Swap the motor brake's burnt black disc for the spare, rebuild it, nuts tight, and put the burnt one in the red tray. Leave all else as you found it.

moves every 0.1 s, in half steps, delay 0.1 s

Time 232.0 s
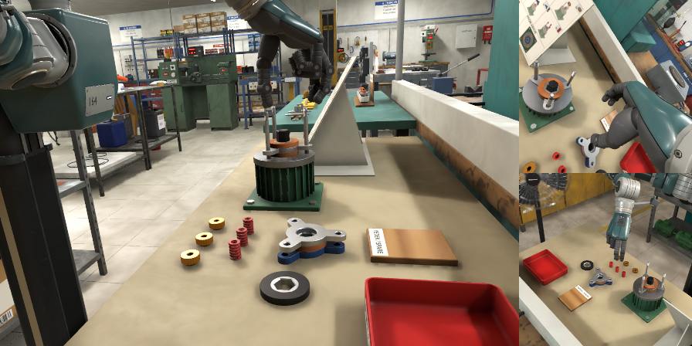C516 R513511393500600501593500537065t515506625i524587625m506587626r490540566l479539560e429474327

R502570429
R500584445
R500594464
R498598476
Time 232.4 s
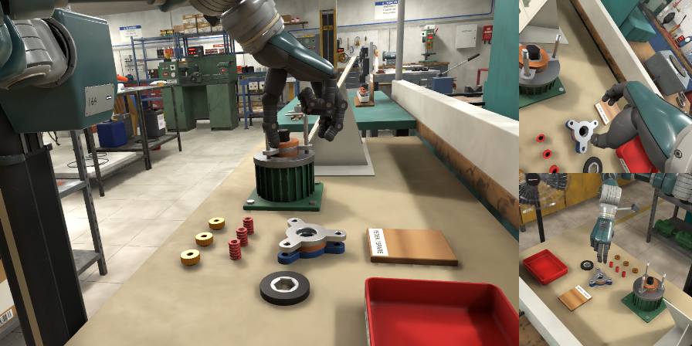C516 R514526378500600500593500536065t515506625i524587625m506587626r490540566l479539560e422481324

R498594489
R498580495500502500500e502512501
R497548501e504502501
R497518501
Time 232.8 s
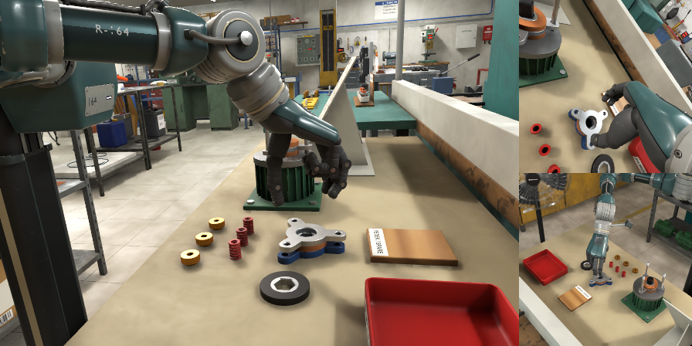C516 R514544376499600500593500536065t515506625i524587625m506587626r490540566l479539560e422483324

hold
hold
hold
R499524502498498499500
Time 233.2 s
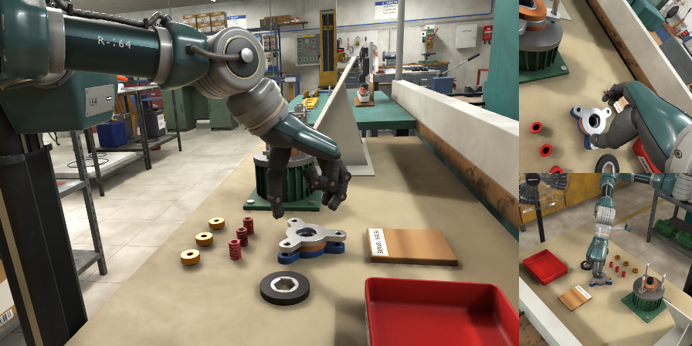C516 R514545376500600501594500535065t515506625i524587625m506587626r490540566l479539560e422483324

R499546504
R497554503500498500500
R497540501500498500500
R497522501
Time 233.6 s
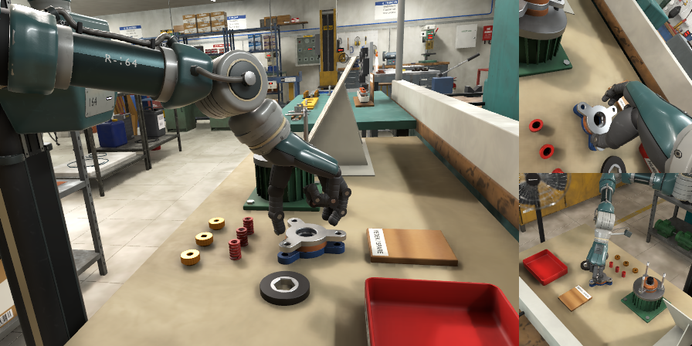C516 R514554376500600500593500537065t515506625i524587625m506587626r490540566l479539560e424485325

R497508503
R497500503
Rt500502500i500497500m500497500
Rt500508500i500491500m500492500
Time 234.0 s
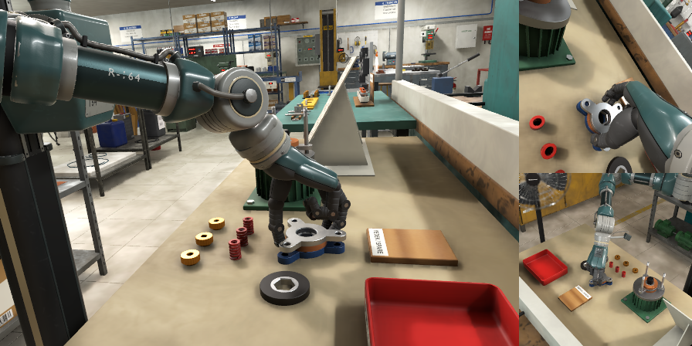C516 R514556376500600500593500537065t515506625i524587625m506587626r490540566l479539560e424486325

Rt500511500i500489500m500488500
Rt500510500i500495500m500501500
Rt500504500i499498500m500497499
Rt501517497i499492499m500491497r500501498l500500498
Rt502529494i498485498m500483496r500500497
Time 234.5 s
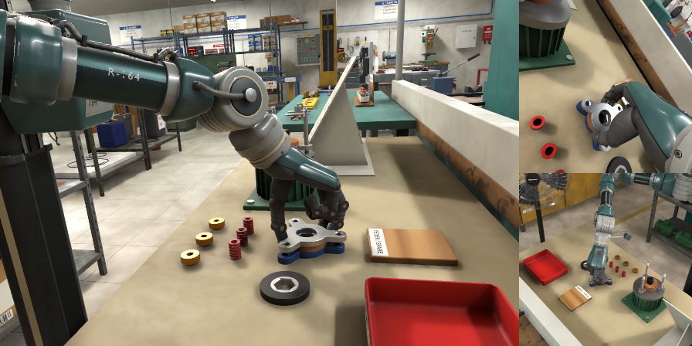C516 R514556376500600500593500537054t515512625i524580625m506583626r490540566l479539560e424486325

Rt502534492i498482497m499482495l501500497
Rt502535491i498481496m499480495r500500497
Rr500500497l501501498
Rr500500497l501500498
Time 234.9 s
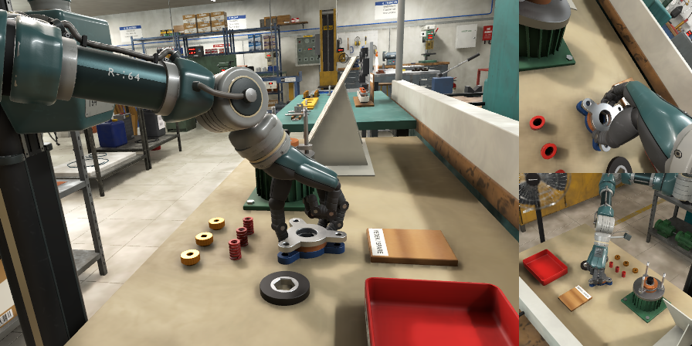C516 R514556376500600500593500537051t515513624i524578625m505580625r490540562l479539556e424486325

Ri498482497r500500497l500500498
hold
R499494502r499501497l500500498
R499464502
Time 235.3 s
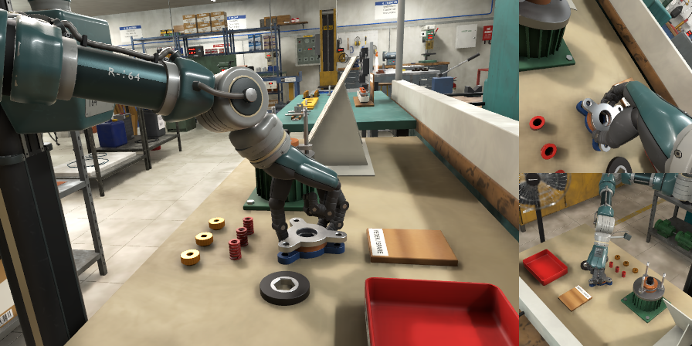C516 R514556376500600500593500537051t515513624i524578625m505581625r491540559l479540554e424485325

R499430502
R499400504m501481495r500501499l500501499
R499386504
R501382509e496472501
